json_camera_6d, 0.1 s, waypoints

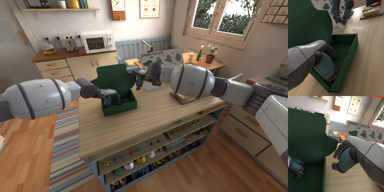R -39 -69 785, -34 61 72, 3 -76 65, 22, tips 21 37 153, 30 78 154, 6 80 154. L -200 69 772, 15 79 59, -37 60 -71, 60, tips 23 -17 153, 30 -98 155, 6 -98 154. Base. Head -19 38. Camera 551, 0 -79 -61
{"right": {"position": [-0.039, -0.069, 0.785], "rotation": [-0.939, -0.248, -0.240, 0.033, -0.757, 0.653], "gripper": 0.022, "thumb": [0.021, 0.037, 0.153], "index": [0.030, 0.078, 0.154], "middle": [0.006, 0.080, 0.154]}, "left": {"position": [-0.200, 0.069, 0.772], "rotation": [0.918, 0.116, -0.380, -0.370, 0.600, -0.709], "gripper": 0.060, "thumb": [0.023, -0.017, 0.153], "index": [0.030, -0.098, 0.155], "middle": [0.006, -0.098, 0.154]}, "base": [0.000, 0.000, 0.000], "head": [-0.332, 0.661]}

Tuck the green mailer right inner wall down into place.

{"right": {"position": [-0.040, -0.069, 0.788], "rotation": [-0.942, -0.242, -0.235, 0.034, -0.762, 0.646], "gripper": 0.012, "thumb": [0.021, 0.041, 0.153], "index": [0.030, 0.072, 0.155], "middle": [0.006, 0.074, 0.154]}, "left": {"position": [-0.200, 0.069, 0.775], "rotation": [0.916, 0.116, -0.384, -0.371, 0.612, -0.699], "gripper": 0.068, "thumb": [0.019, -0.009, 0.154], "index": [0.029, -0.098, 0.154], "middle": [0.006, -0.100, 0.154]}, "base": [0.000, 0.000, -0.001], "head": [-0.318, 0.664]}
